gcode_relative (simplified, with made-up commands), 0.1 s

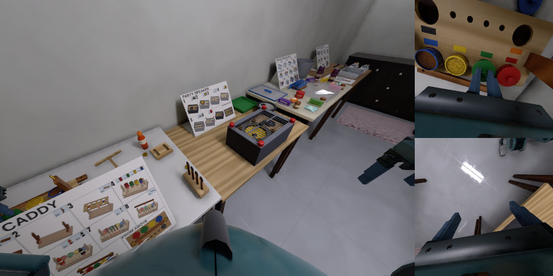R 325 -463 283, 0 0 -100, 0 100 0, 110. L 253 694 101, 0 0 -100, -76 64 0, 14. Base. Camera 112 2 607, 74 3 -67, 4 -100 0

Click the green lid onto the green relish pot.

T2 G91 G1 X0.0 Y0.0 Z0.0 A0.0 B0.0 C0.0 S0.0
